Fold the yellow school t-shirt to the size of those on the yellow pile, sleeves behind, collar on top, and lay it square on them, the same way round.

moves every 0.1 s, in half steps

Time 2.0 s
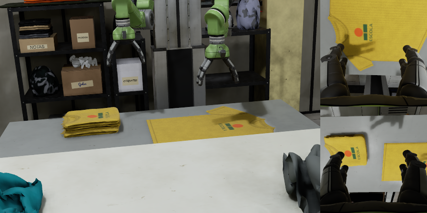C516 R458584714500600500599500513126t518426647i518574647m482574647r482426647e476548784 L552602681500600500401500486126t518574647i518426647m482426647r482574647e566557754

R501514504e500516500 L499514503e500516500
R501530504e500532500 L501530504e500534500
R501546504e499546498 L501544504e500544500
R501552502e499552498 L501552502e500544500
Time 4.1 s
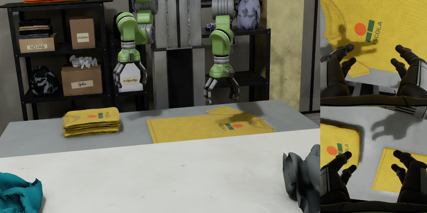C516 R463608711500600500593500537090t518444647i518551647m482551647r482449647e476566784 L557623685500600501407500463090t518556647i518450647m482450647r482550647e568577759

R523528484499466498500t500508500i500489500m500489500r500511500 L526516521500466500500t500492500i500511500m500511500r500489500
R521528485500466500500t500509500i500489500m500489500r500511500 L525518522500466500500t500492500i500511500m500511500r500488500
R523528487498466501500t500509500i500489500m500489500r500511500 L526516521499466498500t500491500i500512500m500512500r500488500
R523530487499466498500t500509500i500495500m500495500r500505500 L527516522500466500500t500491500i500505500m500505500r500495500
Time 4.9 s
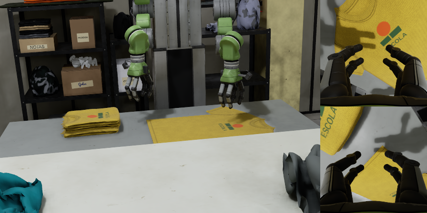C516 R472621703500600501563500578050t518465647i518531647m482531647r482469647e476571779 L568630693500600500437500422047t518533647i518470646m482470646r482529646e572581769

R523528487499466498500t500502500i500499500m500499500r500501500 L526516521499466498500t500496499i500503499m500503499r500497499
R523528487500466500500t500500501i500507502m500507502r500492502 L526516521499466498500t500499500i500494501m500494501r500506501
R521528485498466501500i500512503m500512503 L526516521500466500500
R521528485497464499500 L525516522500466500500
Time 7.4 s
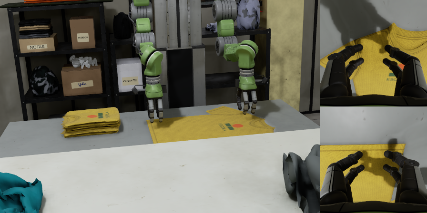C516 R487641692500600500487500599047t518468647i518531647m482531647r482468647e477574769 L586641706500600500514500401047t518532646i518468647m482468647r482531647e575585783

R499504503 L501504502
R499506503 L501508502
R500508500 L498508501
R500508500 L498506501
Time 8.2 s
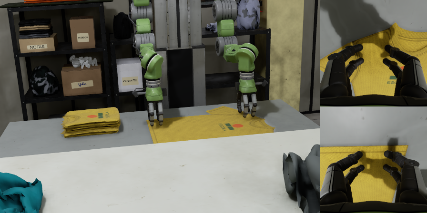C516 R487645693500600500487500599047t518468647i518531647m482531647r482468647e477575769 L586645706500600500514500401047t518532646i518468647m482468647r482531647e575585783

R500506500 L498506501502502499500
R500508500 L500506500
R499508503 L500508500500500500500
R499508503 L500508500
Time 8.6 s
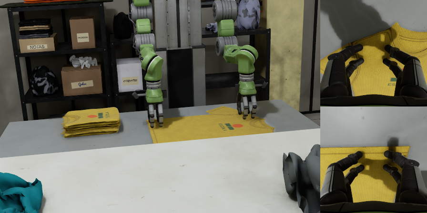C516 R487646692500600500487500599047t518468647i518531647m482531647r482468647e477575769 L586647706500600501513501401047t518532646i518468647m482468647r482531647e575585782

R499508503 L500506500
R499508503 L499506503
R499498503 L499498503
hold
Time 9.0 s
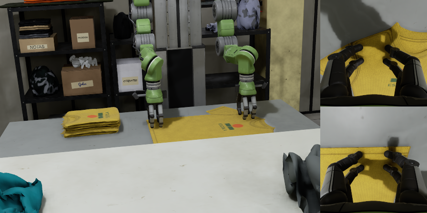C516 R487647692500600500487500599047t518468647i518531647m482531647r482468647e478575769 L586647706500600500513500401048t518532646i518468647m482468647r482532647e575585782

Ri500501500m500501500
hold
hold
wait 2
R499502503 L501502502
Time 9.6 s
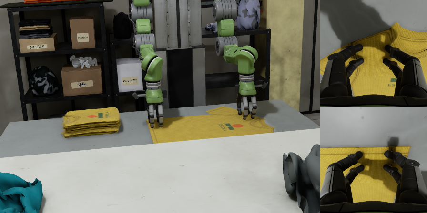C516 R487647692500600500487500599047t518468647i518532647m482532647r482468647e477575769 L586647706500600500513500401048t518532646i518468647m482468647r482531647e575585782

L501504502
R499504503 L499506503
L499506503
hold
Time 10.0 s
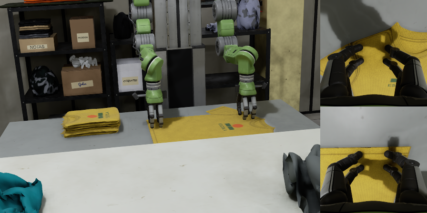C516 R487647692500600500487500599047t518468647i518531646m482531646r482468647e477575769 L586647706500600500513500401048t518532646i518468647m482468646r482531646e575585782

hold
hold
R501504502r500501500 Lr500501500
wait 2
R499504503m500501501
hold
Lr500501501
Ri500501501
Rt500502500i500499501m500499501r500502500 Lt500499500i500502500m500502500r500499500
Rt500505500i500495500m500495500r500505500 Lt500495500i500505500m500505500r500495500
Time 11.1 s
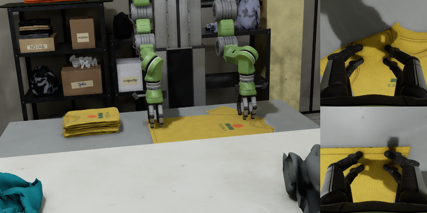C516 R487647692500600500487500599047t518469647i518532647m482531647r482469647e478575768 L586647706500600500513500401047t518531646i518468646m482468646r482531646e575585782

Rt500505500
Rt500505500i500495500m500494500r500505500 Lt500495500i500505500m500505500
Rt500505500i500495500m500495500r500505500 Lt500495500i500505500m500505500r500496500
R499502503t500505500i500495500m500495500r500505500 Lt500495500i500505500r500496500
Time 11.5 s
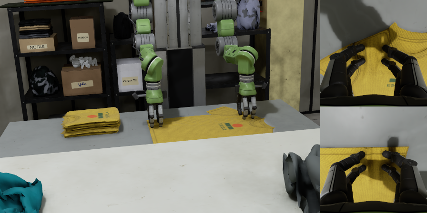C516 R487647692500600500487500599036t518475647i518527647m482526647r482474646e478575768 L585647706500600500513500401037t518526647i518473646m482473646r482527646e575585782

Rt500505500i500495500m500495500r500505500 Lt500495500i500505500m500505500r500496500
Rt500505500i500495500m500495500r500505500 Lt500495500i500504500r500496500
R501504502t500505500i500495500m500495500r500505500 Lt500495500i500504500m500504500r500496500
Rt500505500i500495500m500495500r500505500 Lt500495500i500504500m500504500r500496500
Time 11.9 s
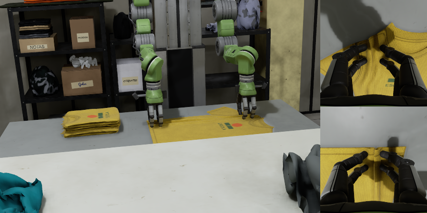C516 R487647692500600500487500599024t518481647i518521646m482521647r482480646e478576769 L585647706500600500513500401026t518520647i518478646m482477646r482523646e575585782

Rt500505500i500495500m500495500r500505500 Lt500495500i500504500m500504500r500496500
Rt500505500i500495500m500495500r500505500 Lt500495500i500504500m500504500r500496500
Rt500505500i500495500m500495500r500505500 Lt500495500i500504500m500504500
Rt500506500i500495500m500495500r500505500 Lt500495500i500504500m500504500r500496500
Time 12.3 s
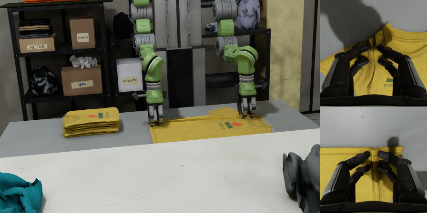C516 R487647692500600500487500599014t518486647i518516646m482516646r482484646e478576769 L585647706500600500513500401017t518515647i518482646m482481646r482519646e575585782

Rt500506500i500495500m500495500r500505500 Lt500495500i500504500
Rt500506500i500495500m500495500r500505500 Lt500495500i500504501m500504501r500497501
Rt500506500i500495500m500495500r500505500 L499506503t500495500i500504501r500497501
Rt500507499i500494500m500494500r500505500 Lt500495500i500505500m500504500r500496500
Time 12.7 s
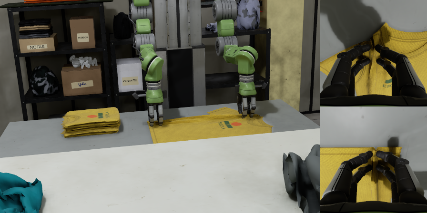C516 R487647692500600499487501599005t518492648i518513647m482512647r482490647e478575769 L585647706500600500513500401008t518509647i518486647m482485647r482515647e575585782

Rt500502499i500493499m500494499r500506500 Lt500494500i500506500m500505500r500495500
Ri500497499m500493499r500506500 Lt500494499i500506499m500505500r500495500
R498506501m500497499r500507499 Lt500499499i500502499m500505500r500495500
Rt500507497i500490496m500491496r500508496 L501506504m500506500r500495500
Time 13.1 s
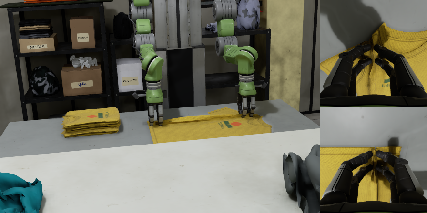C516 R487647692500600500487500599005t518492648i518512648m482511648r482492648e478575768 L585647706500600500513500401003t518507647i518487647m482489647r482510647e575585782

R499504503t500521489i500471485m500472484r500527484 Lm500506499r500494499
Rt500531480i500457470m500457469r500540469 Lm500504500r500494500
R498504501t500535475i500452462m500452462r500545462 Lt500496498i500505498m500506497r500494497
Lt500483491i500524488m500526486r500476486
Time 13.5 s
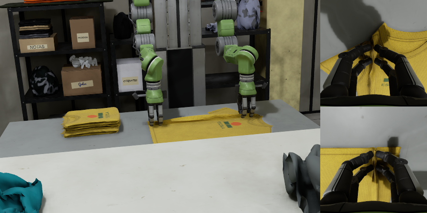C516 R487647692500600500487500599001t518494647i518511647m482511647r482493646e478575768 L585647706500600500513500401003t518507646i518488647m482490647r482508647e575585782

R499504503 L499504503t500472482i500539474m500541471r500461471
Lt500467477i500545465m500547462r500455463
L501504502
Lm500546463
hold
L499506503
hold
R499506503
hold
L501504502
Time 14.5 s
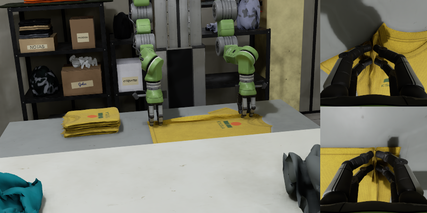C516 R487647692500600500487500599001t518494647i518511647m482511647r482493646e478575768 L585647706500600500513500401001t518505646i518489646m482491647r482507646e575585782

hold
R499504503 L501506502
hold
hold
hold
L499504503
R499506503
hold
hold
R499504503 L501506502
hold
hold
hold
R499506503 L499504503
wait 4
R498500501 L501500502
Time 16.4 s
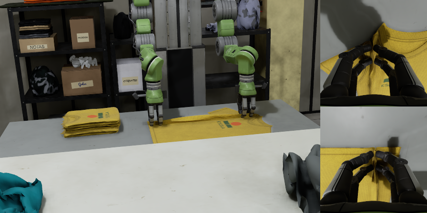C516 R487647692500600500487500599001t518494647i518511647m482511647r482493646e478575768 L585647706500600500513500401001t518505646i518489646m482491647r482507646e575585782

R498494501 L501494502
R499486498 L502486499
R501478497 L501476497
R499470496 L502470496
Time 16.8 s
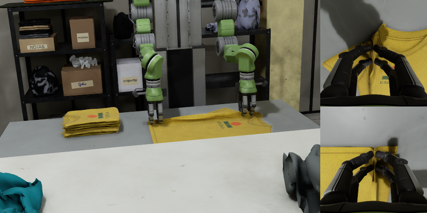C516 R487644692500600500487500599001t518494647i518511647m482511647r482493646e478575768 L586644705500600500513500401001t518505646i518489646m482491647r482507646e576585782

R499464496 L502466496
R499462491 L503462493
R500462490 L503460491
R501462487502498499500 L502462489
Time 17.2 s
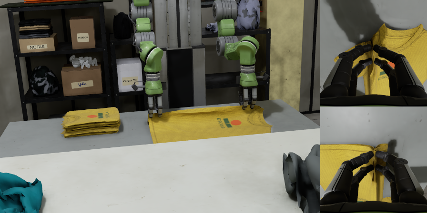C516 R487636690500600500487500599001t518494647i518511647m482511647r482493646e478573767 L586636703500600500513500401001t518505646i518489646m482491647r482507646e576584779

R501462487 L504462488
R501462487500500500500 L503460486
R501460487 L503460486
R501462487 L503462486
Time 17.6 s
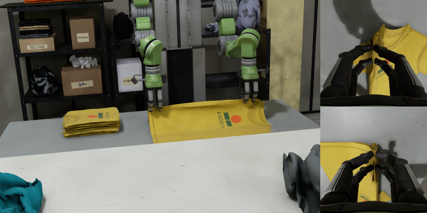C516 R487629687500600500486500599001t518494647i518511647m482511647r482493646e478571764 L587629700500600500513500401001t518505646i518489646m482491647r482507646e576583775

R501462484 L503464486
R502462482 L503462483
R502462482 L503462483
R502462482 L504464481
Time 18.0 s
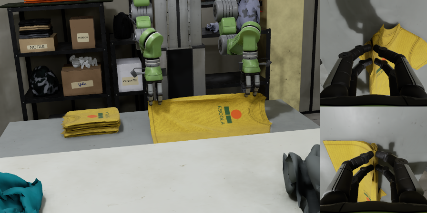C516 R488620682500600500486500599001t518494647i518511647m482511647r482493646e479568759 L587620696500600500513500401001t518505646i518489646m482491647r482507646e577581770

R502464482 L504464481
R503464479 L504462481
R503464479 L504464481
R503464479 L504464478
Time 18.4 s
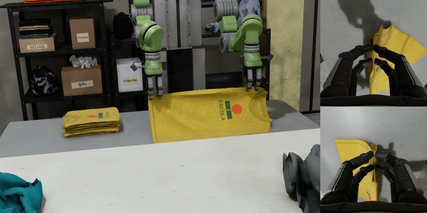C516 R488613678500600500486500599001t518494647i518511647m482511647r482493646e479564754 L588613691500600500513500401001t518505646i518489646m482491647r482507646e578578764

R504464478 L503464476
R504466478 L504466478
R503470479 L502470482
R502474482 L502472482
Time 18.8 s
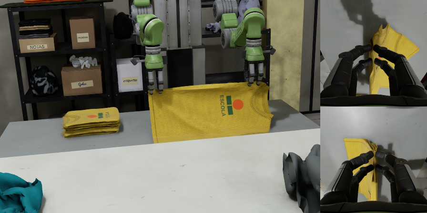C516 R489606673500600500486500599001t518494647i518511647m482511647r482493646e480560749 L589606686500600500513500401001t518505646i518489646m482491647r482507646e579572758

R501478484 L501478484
R502484489 L502482489
R502488492 L501488494
hold
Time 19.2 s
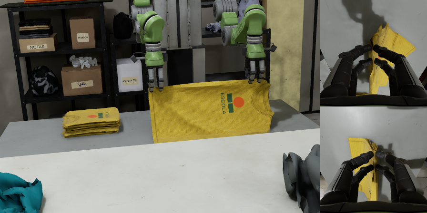C516 R489604670500600500486500599001t518494647i518511647m482511647r482493646e480558745 L589604684500600501513501401001t518505646i518489646m482491647r482507646e579569755

R498496501 L500496500
hold
hold
hold
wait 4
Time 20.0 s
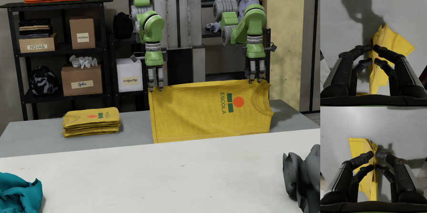C516 R489603670500600500486500599001t518494647i518511647m482511647r482493646e480557745 L589603683500600500513500401001t518505646i518489646m482491647r482507646e579569755

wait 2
R501502504 L501502504
R500506507497500499500 L500506507497500499500e498504508
R500510510496500501500 L500508510494500499500e497508517
R499514513494500499500 L499512513494498499500e496512519
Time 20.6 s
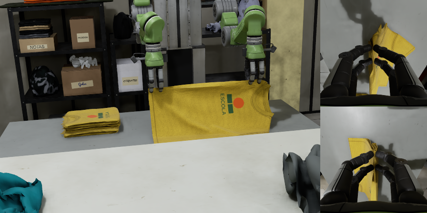C516 R489605671500600499486501599001t518494647i518511647m482511647r482493646e480559747 L589605684500600498513498401001t518505646i518489646m482491647r482507646e579570757

R497518514494500499500 L499516516494498499500
R497522517493500500500 L497520517493500500500i500545466
R496522519490502500500 L496524519490500500500
R496524522489502498500 L497526521489500498500
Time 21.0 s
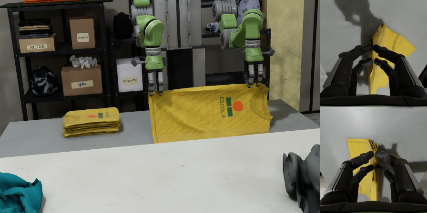C516 R489609674501600493487507599001t518494647i518511647m482510647r482493647e479564753 L588609687501600493514493401001t518505646i518489646m482491647r482507646e578574763

R497524524492500498500 L497524524492500498500
R497524524492500498500 L495524525492500498500
R495526525490500500500 L496524527490500500500
R495524525490500500500 L496522527490500500500
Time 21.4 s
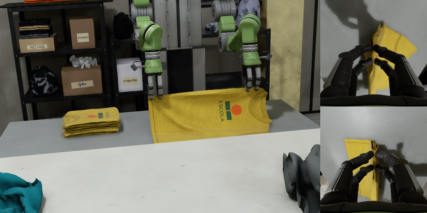C516 R488615678502599486487514598001t518494647i518511647m482510647r482493647e478569762 L588615692502599486514486402001t518505646i518489646m482491647r482507646e577579772

R496522527492500498500 L496522527492500498500
R498522528492500498500i500453463 L498522528492500498500
R496522529492500498500 L498522528491500497500
R496520529491500497500m500453463 L496522529492500498500
